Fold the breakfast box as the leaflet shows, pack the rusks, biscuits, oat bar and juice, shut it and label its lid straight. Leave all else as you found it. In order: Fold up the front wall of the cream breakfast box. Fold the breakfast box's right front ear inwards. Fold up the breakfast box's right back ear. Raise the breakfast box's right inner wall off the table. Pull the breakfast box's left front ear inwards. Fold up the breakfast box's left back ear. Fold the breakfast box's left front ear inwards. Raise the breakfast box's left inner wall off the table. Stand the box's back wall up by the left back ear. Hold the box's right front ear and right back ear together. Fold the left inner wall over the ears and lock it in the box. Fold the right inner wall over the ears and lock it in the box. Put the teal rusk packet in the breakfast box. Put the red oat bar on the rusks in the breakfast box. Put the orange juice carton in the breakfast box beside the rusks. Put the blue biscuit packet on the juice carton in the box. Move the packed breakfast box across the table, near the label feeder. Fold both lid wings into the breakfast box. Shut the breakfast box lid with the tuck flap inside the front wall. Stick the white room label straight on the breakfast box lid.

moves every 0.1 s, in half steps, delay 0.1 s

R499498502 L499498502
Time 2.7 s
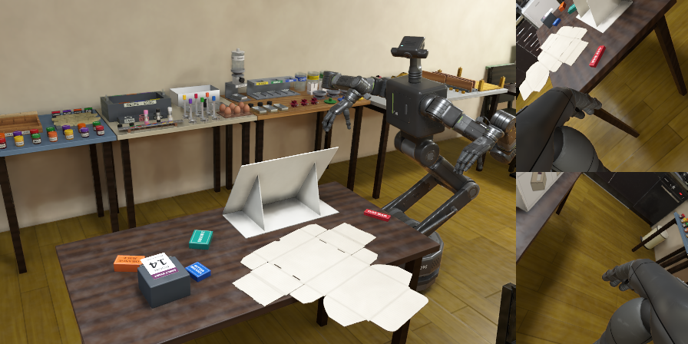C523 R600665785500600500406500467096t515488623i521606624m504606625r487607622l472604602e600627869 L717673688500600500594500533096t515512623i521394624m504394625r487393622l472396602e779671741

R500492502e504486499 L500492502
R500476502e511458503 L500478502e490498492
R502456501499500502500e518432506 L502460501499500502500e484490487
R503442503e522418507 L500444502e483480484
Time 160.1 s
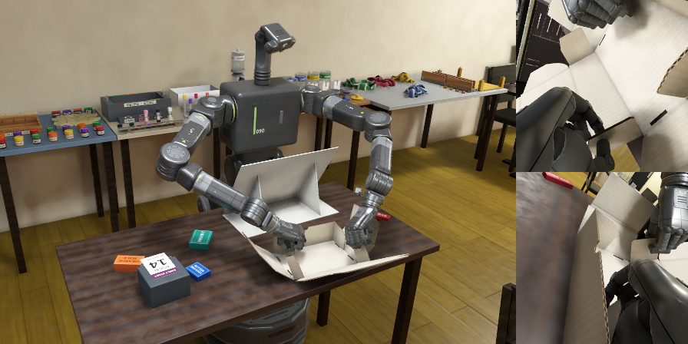C523 R538709587521597509597478511000t508538604i521547605m506545563r489543556l478541551e437636598 L589698574523591465590493542000t518464606i520450608m506455571r490460561l479461555e615626670

hold
Li504518485m500500497r500499497l500499498
L500500502
L498500500
Lm500500497r499499499l500499499
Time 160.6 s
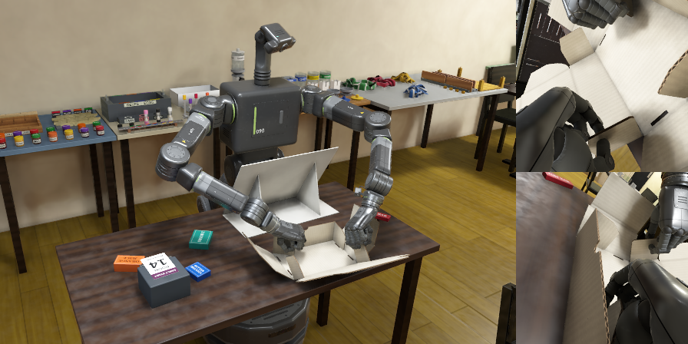C523 R538709587521597509597478511000t508538604i521547605m506545563r489543556l478541551e437636598 L589698574523591465590493542000t518464606i520450608m506455567r490459557l479460553e615626669

hold
hold
L500500500m500500498r500498499l500499499
hold
hold
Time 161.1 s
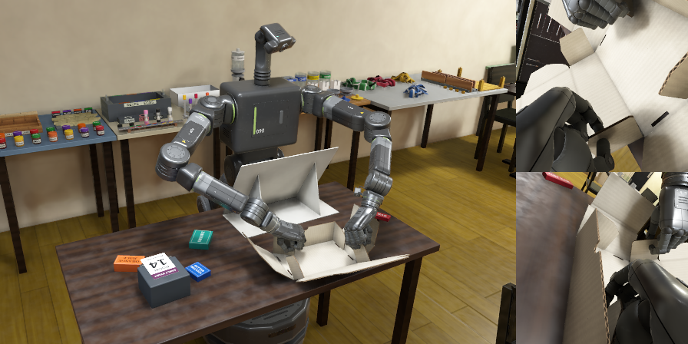C523 R538709587521597509597478511000t508538604i521547605m506545563r489543556l478541551e437636598 L588698574523591465590493542000t518463606i520450608m506455564r490458557l478459552e615626669

L500500502
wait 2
L495500520502498500500
L491500537506496500500
L486504549508494500500
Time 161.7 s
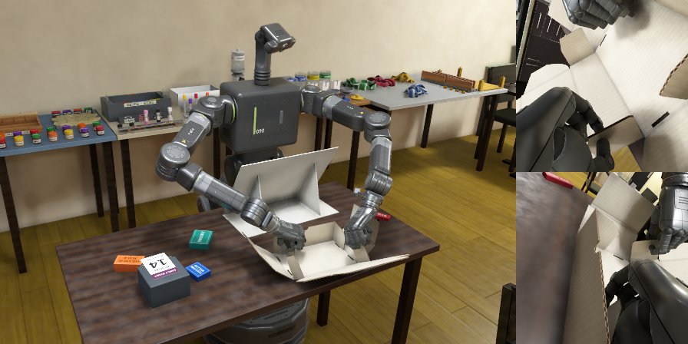C523 R538709587521597509597478511000t508538604i521547604m506545563r489543556l478541551e437636598 L588698574523591466590493543000t518463606i519450608m506455563r490457556l478458551e615626669

L484510550509494502500e516470514
L482516550507492502500
L481520548507492502500
Rt510509498 L480524544509492502500
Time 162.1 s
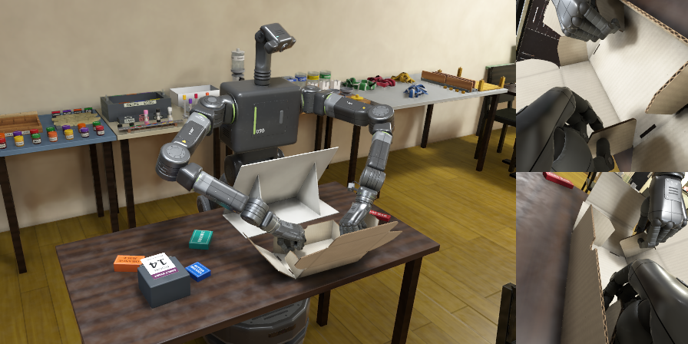C523 R538709588521597509597479511000t508538603i521547605m506545563r489543556l478541551e437636598 L585699583524593471588492546000t518463606i519450608m506455563r490457556l478458551e619620673

L481524540509492502500
L484524535506492500500
L486524533506494500500
L489524523504496501500e494490493
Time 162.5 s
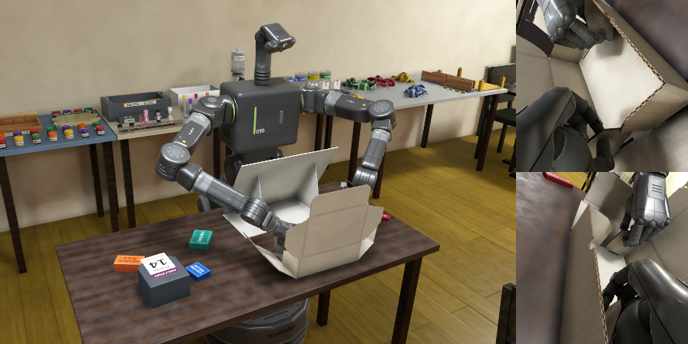C523 R538709588521597509597479511000t508538604i521547605m506545563r489543556l478541551e437636598 L582703591525594476585490551000t518463606i519450608m506455563r490457556l478458551e620616673

L491524515
hold
hold
hold
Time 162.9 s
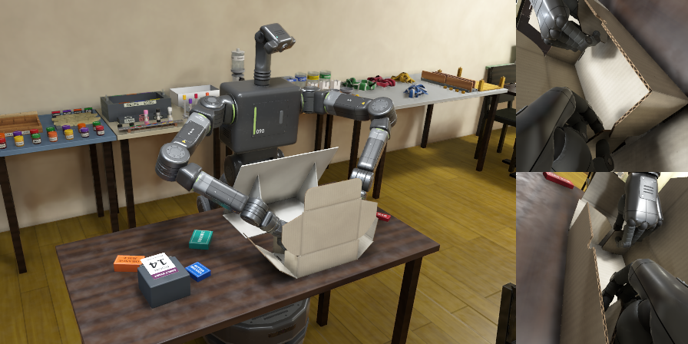C523 R537709588521597509597479511000t508538604i520547605m506545563r489543556l478541551e437636598 L581705593525594478584490553000t517464606i519450607m506454562r490457556l478458551e619614673

hold
hold
R499512502
hold
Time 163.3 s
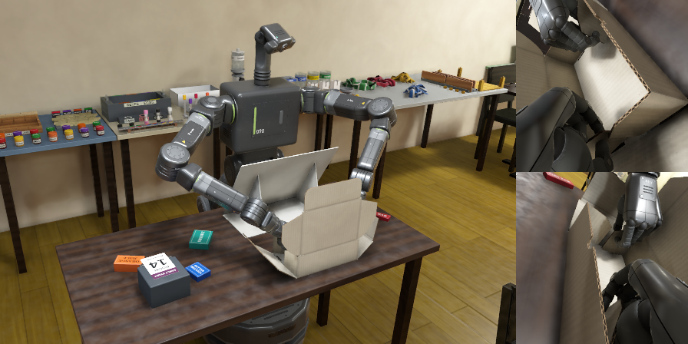C523 R538709588521597509597478511000t508538604i521546605m506545563r489543556l478541551e437636598 L581705594525594478584490553000t516464606i519450607m506454562r490457556l478458551e619614673

hold
hold
hold
hold
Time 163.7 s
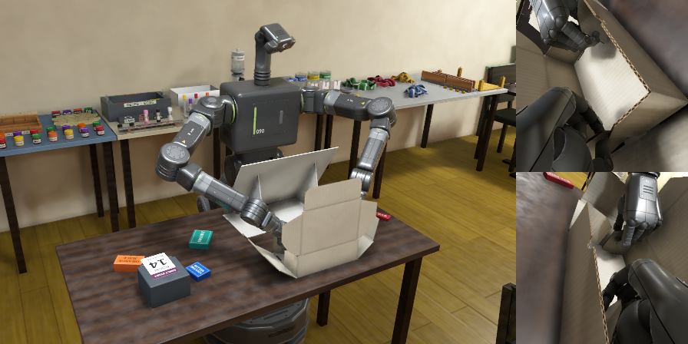C523 R537709588521597509597478511000t508539604i521546605m506545563r489543556l478541551e437636598 L581705594525594478584490553000t516464606i519450607m506454562r490457556l478458551e619614673

hold
hold
hold
hold
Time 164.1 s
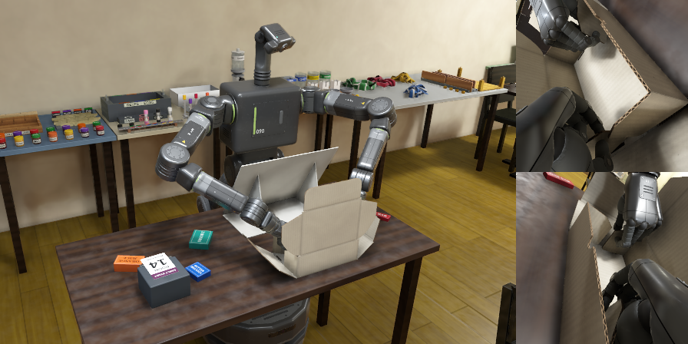C523 R537709588521597509597478511000t508539604i521546605m506545563r489543556l478541551e437636598 L580705594525594478584490553000t516464606i519450607m506454562r490457556l478458551e619614673

hold
hold
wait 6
Ri500497498m500500501r500500501
hold
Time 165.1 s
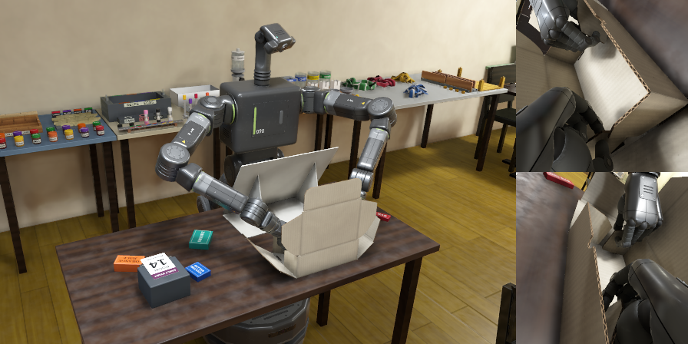C523 R537709588521597509597479511000t508538605i521546605m506545563r489543556l478541551e437636598 L580705594525594478584490553000t516464606i519450607m506454562r490457556l478458551e619614673

hold
Rt510509496i500495497
hold
hold
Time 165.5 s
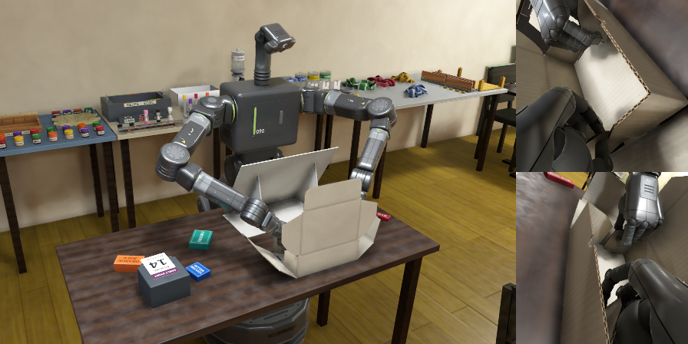C523 R537710588520598509597479511000t509540604i521548606m506545564r490543557l478542551e437636598 L581705593525594478584490553000t516464606i519450607m506454562r490457556l478458551e619614673

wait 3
Rt511508497m500500499r500500499 Lt505479487i504518486
R498506500498500500500
R493498498488500501500 L500516506
R486486495480502501500
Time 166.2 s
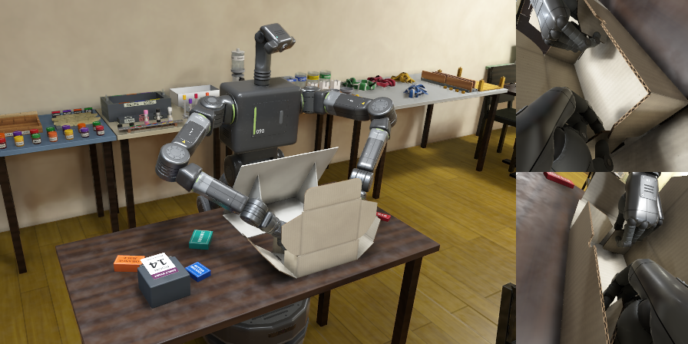C523 R537710588520598509597479511000t508540604i520548606m506545563r490543556l478542551e437636598 L581705593525594478584490553000t516464606i519450607m506454562r490457556l478458551e619614673

R479478491475502500500 L500518506
R472474487475500500500
R467478484477500500500t511507498i501495497m500500501
R464480480480500501500t511509496i502490493 L501520506
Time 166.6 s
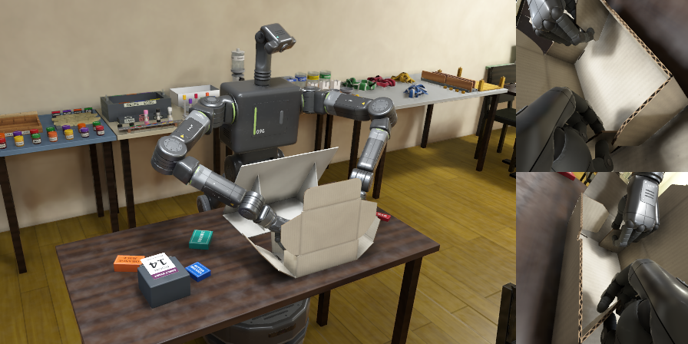C523 R534706585520598495597481513000t507540605i520548607m506545562r490543556l478542551e434629597 L580705593525594478584490553000t516464606i520450607m506454561r490457556l478458551e619614673

R464486480484500502500e473470507
R464490480488500501500
R465494482492500500500t509509495m500500499 L501522506
R467498484i502490493
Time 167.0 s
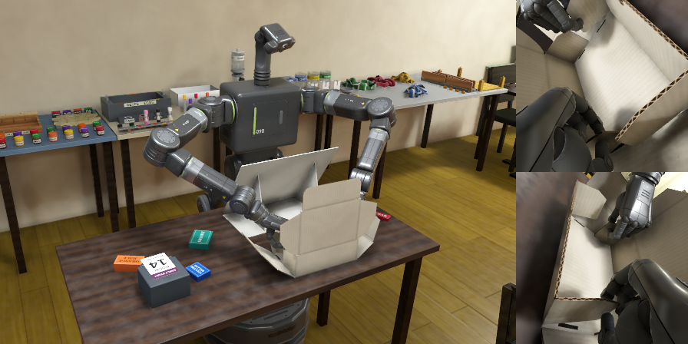C523 R527703581520597483597483515000t509538606i520550608m506545563r490543556l478542551e428624599 L580705593525594478584490553000t516464606i520450607m506454561r490457556l478458551e619614672

R479500491t507506497i501493495
Rt505506497
Rt504506497
R502500500i501493496
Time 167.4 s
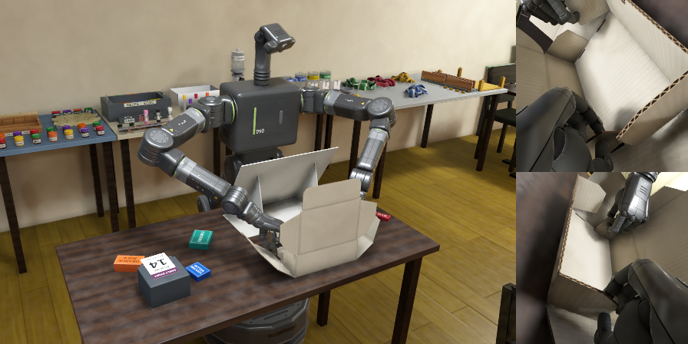C523 R522703579520596481597483515000t513537606i520550608m506545562r490543556l478542551e424625601 L580705593525594478584490553000t516464606i520450607m506454561r490457556l478458551e619614672

hold
Rt502503499i501497498
Rt500501500i501500500
Rt500499500i500501500
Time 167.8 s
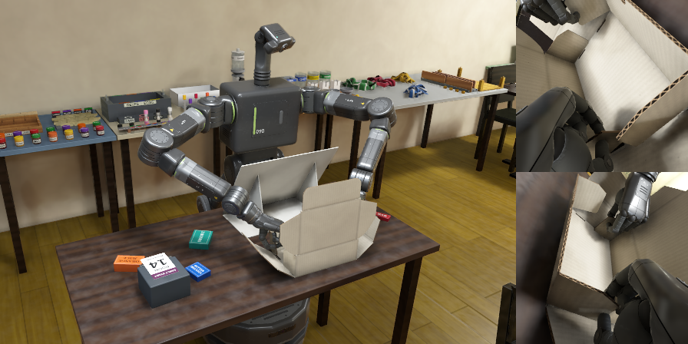C523 R523703579520596482597483515000t513536606i519549608m506545562r490543556l478542551e424625601 L580705593525594478584490553000t516464606i520450607m506454561r490457556l478458551e619614672

Rt500498500i500502501
Rt501498500i500502500
Rt500497500i500503500
Rt502493501i499511500m500499504r500498503l500500502
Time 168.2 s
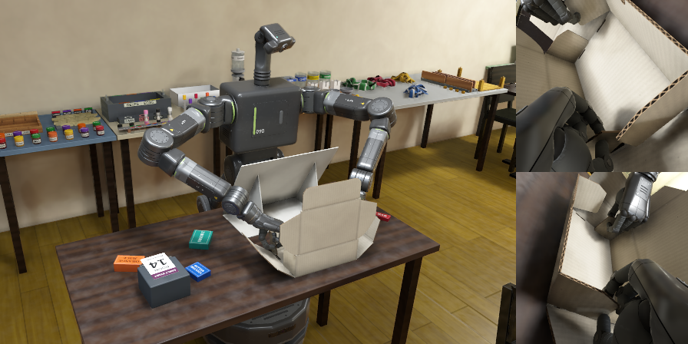C523 R522703579520596481597483515000t513534607i520552608m506545562r490543556l478542551e424625601 L580705593525594478584490553000t516464606i520450607m506454561r490457556l478458551e619614672

Rt503492500i498513500m500499506r500499503l500499503
Rt503495500m500500507r500498507l501497504
Rt503500499i499504499m500500506l501498505
R500498500t502502500m500500505r500500504l500500503
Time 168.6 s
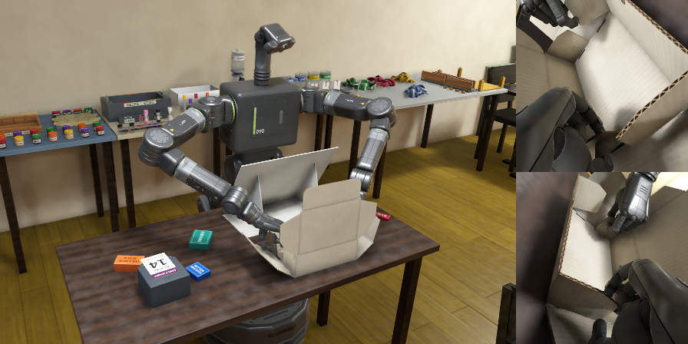C523 R522703579520596481597483515013t516527607i518565608m506544569r490541562l478539555e424625601 L580705593525594478584490553000t516464606i520450607m506454561r490457556l478458551e619614672

R499494504m500499504r500500502l500501503
R498490507i499500500r500500502l501500502
R496490507498502500500m500500501
R496490507
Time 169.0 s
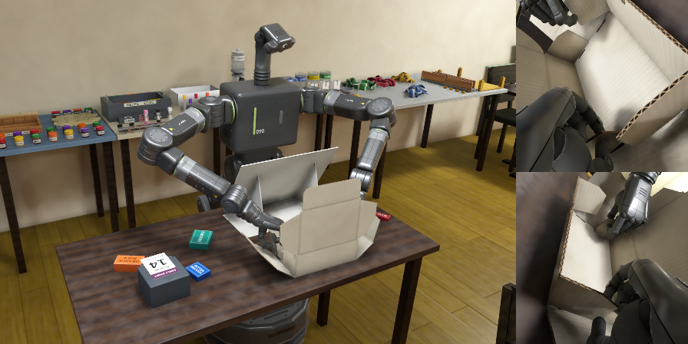C523 R522702580520596481597483515011t517529607i518565608m506543574r490541565l479539559e423624601 L580705593525594478584490553000t516464606i520450607m506454561r490457556l478458551e619614672

R496490507l500500501
R498492509
hold
hold
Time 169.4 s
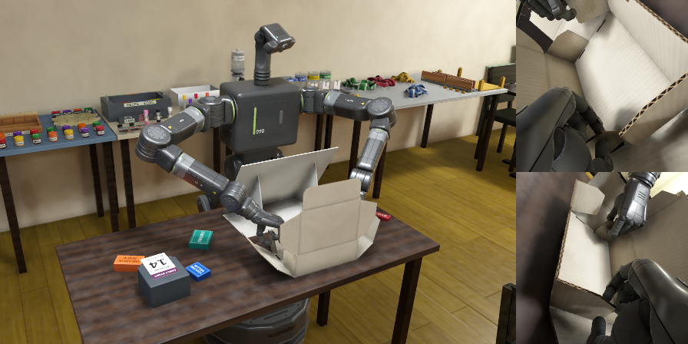C523 R521700581520596480597483515011t517529607i517565608m506543574r490541566l478539560e422622602 L580705593525594478584490553000t516464606i520450607m506454561r490457556l478458551e619614672

hold
R504498501498500500500t500505500i501495500
hold
R507498502i501495500
R507500504i500495500
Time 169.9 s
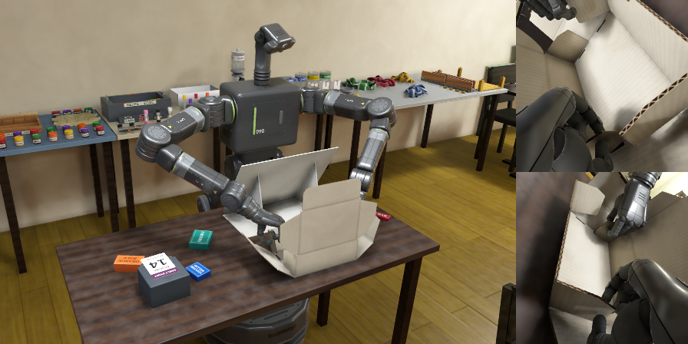C523 R521700581520596479597483515005t517532607i518562608m506543574r490541566l478539560e422622601 L580705593525594478584490553000t516464606i520450607m506454561r490457556l478458551e619614672

R508498506498502499500t500501500i500495500
R508498506t500502500i500495500
R507498504t500503500i500495500e507490496
R507500502t500498500i500495500
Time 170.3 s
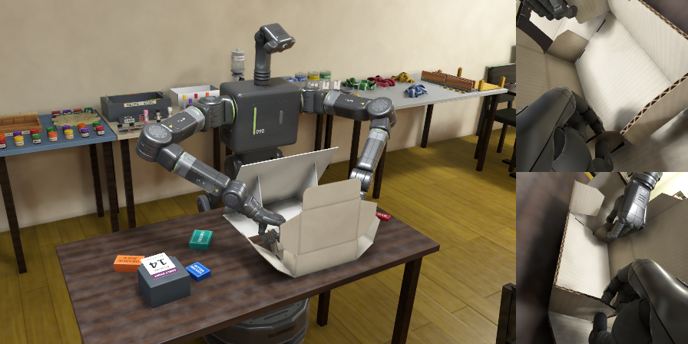C523 R522700582520596478597483514001t517534607i519556608m506543574r490541566l478539560e423621601 L580705593525594478584490553000t516464606i520450607m506454561r490457556l478458551e619614672

R507498502498502500500t501501498i501498498l501500499
R505500503t501505497i501497497m500500497r500500498l501500498
R505498503t501511495i501492495r500500497l501500497
Ri501493497m500500497r500500497
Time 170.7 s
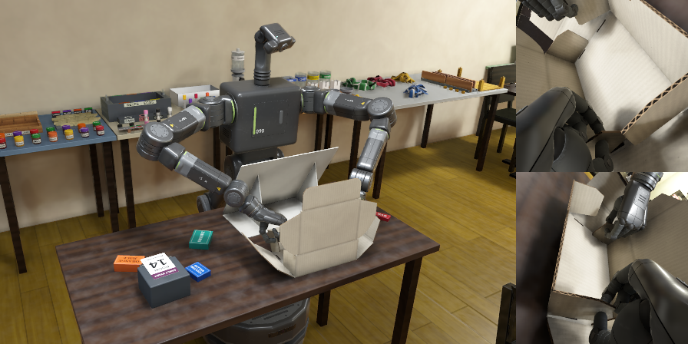C523 R523700583520595477598483513000t518535606i520552607m506544573r490541565l479539559e424620601 L580705593525594478584490553000t516464606i520450607m506454561r490457556l478458551e619614672

Rt501507497i501495497m500500497r500500497l501500497
Rt501508496i501494496m500500497r500500497
Rt501509495i501493495m500500497l500500498
R501504498504500501500t502510495i502492495m500500497r500500497l500500498
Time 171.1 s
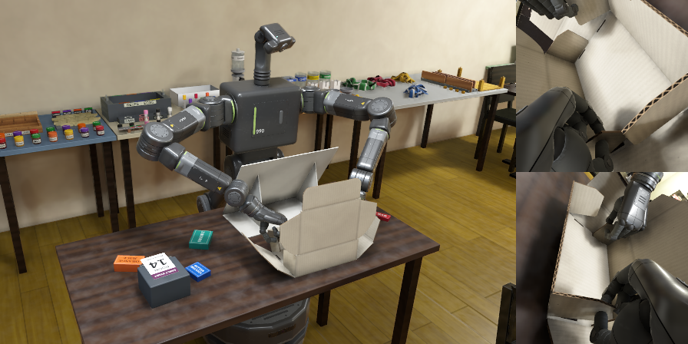C523 R523699583520595477598483514000t517536606i519552607m506544569r490540561l479539555e424620601 L580705593525594478584490553000t516464606i520450607m506454561r490457556l478458551e619614672

R504508491511498501500t502511495i502491495m500500497l500500498
R506512484517498504500m500500497r500501497l500501498
R508514483519496503500m500500497
R512520481528496503500
